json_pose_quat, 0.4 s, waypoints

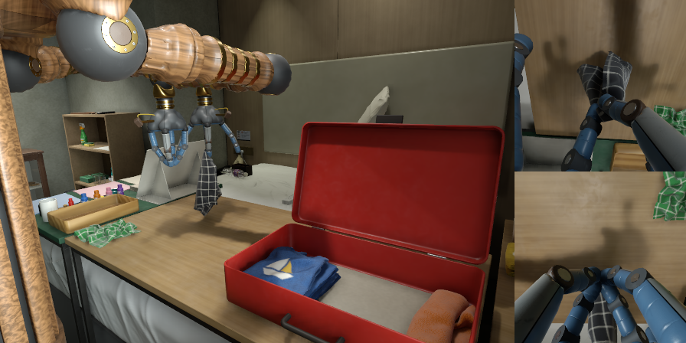R 485 184 287, 0 -1 -100, 69 72 -1, 6, tips 0 -11 179, 9 2 179, -2 14 180, -11 1 178. L 675 199 289, 0 0 -100, -62 -78 0, 0, tips 0 11 182, 116 0 177, 0 -7 182, -115 0 177. Base. Camera -184 -768 502, 75 63 -23, 64 -77 -4
{"right": {"position": [0.485, 0.184, 0.287], "rotation": [0.000, 0.372, 0.928, -0.003], "gripper": 0.006, "thumb": [0.000, -0.011, 0.179], "index": [0.009, 0.002, 0.179], "middle": [-0.002, 0.014, 0.180], "ring": [-0.011, 0.001, 0.178]}, "left": {"position": [0.675, 0.199, 0.289], "rotation": [0.001, 0.944, -0.330, -0.001], "gripper": 0.000, "thumb": [0.000, 0.011, 0.182], "index": [0.116, 0.000, 0.177], "middle": [0.000, -0.007, 0.182], "ring": [-0.115, 0.000, 0.177]}, "base": [0.000, 0.000, 0.000]}

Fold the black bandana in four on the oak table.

{"right": {"position": [0.483, 0.174, 0.286], "rotation": [0.001, 0.353, 0.936, -0.001], "gripper": 0.000, "thumb": [0.000, -0.006, 0.176], "index": [0.005, 0.002, 0.177], "middle": [-0.002, 0.008, 0.176], "ring": [-0.007, 0.001, 0.176]}, "left": {"position": [0.669, 0.202, 0.296], "rotation": [0.002, 0.937, -0.350, -0.001], "thumb": [0.000, -0.013, 0.168], "middle": [0.000, 0.023, 0.164]}}
